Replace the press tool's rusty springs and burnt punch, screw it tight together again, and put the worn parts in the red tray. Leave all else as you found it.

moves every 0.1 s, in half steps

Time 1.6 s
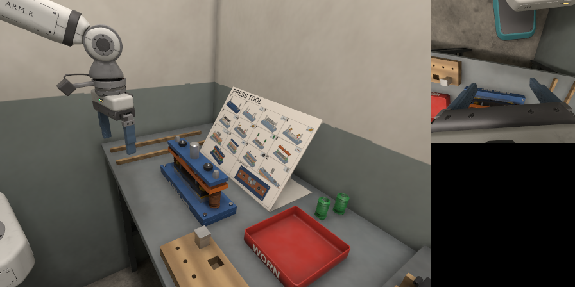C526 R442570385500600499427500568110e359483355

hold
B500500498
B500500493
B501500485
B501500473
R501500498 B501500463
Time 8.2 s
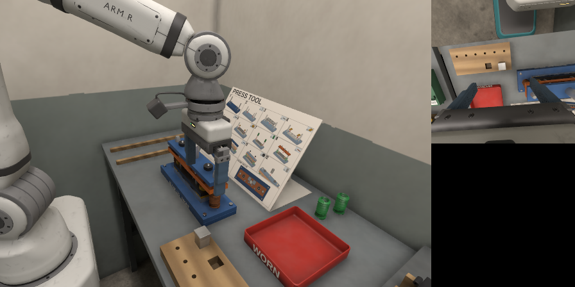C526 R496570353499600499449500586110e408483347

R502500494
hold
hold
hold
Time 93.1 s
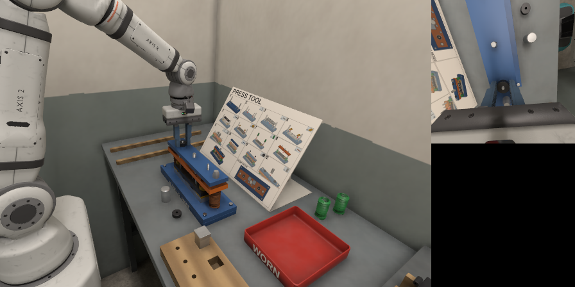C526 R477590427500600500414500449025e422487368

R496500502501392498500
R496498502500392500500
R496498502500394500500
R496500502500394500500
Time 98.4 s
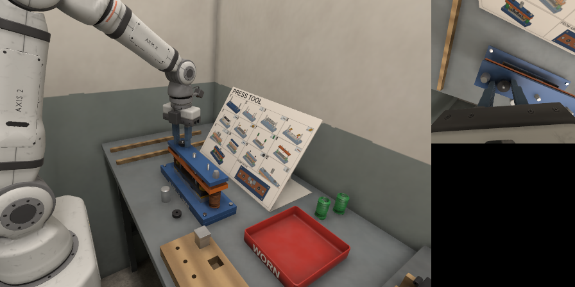C526 R476590427500600500587500450033e422487367

R500500500
R500500500500500500467
hold
hold
hold
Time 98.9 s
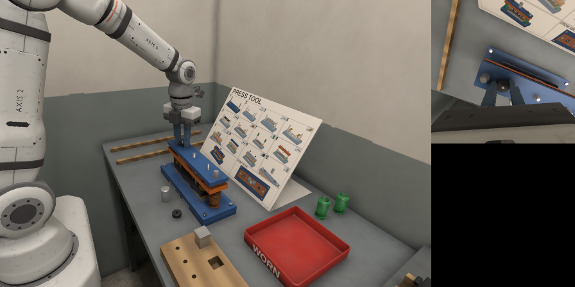C526 R477590427500600500587500450025e422487367

R497500500
hold
R497500500500474500500
R497500500500430500500
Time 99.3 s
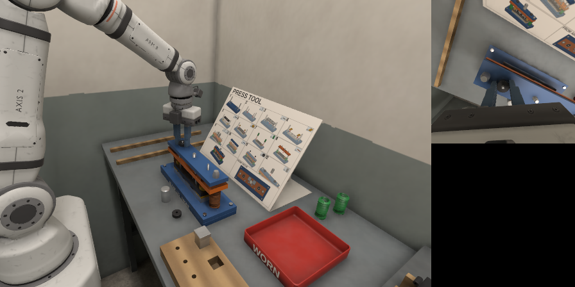C526 R477590427500600500593500462024e422487367

R497500500500398500500
R497500500500386500500
R497500500500384500500
R497500500501384498500
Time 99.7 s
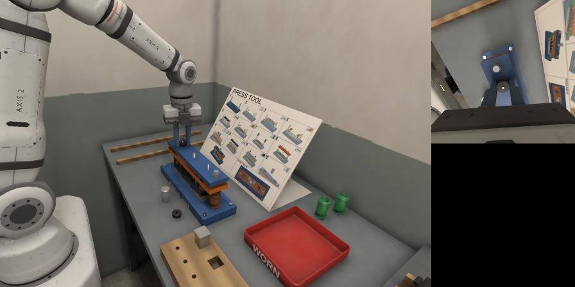C526 R477590427500600500591500542024e422487368

R497500500501386498500
R497500500500384500500
R497500500500384500500
R497500500501384498500
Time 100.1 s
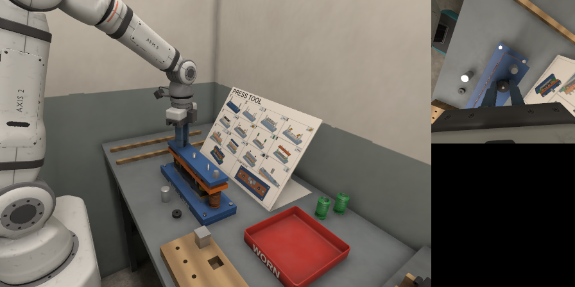C526 R477590427500600500530500595024e422487368

R497500500501384498500
R497500500500384500500
R497500500500386500500
R497500500500386500500
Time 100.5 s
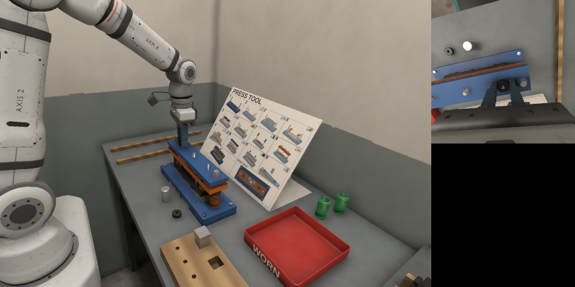C526 R477590427500600500450500586024e422487368

R497500500500384500500
R498500499500384500500
R498500499501384498500
R498500499501384498500
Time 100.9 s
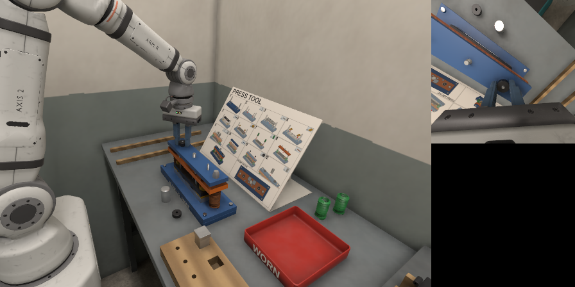C526 R477590427500600500402500520024e422487368

R498500499500386497500
R498500499498386499500
R498500499498386499500
R498500499501386498500
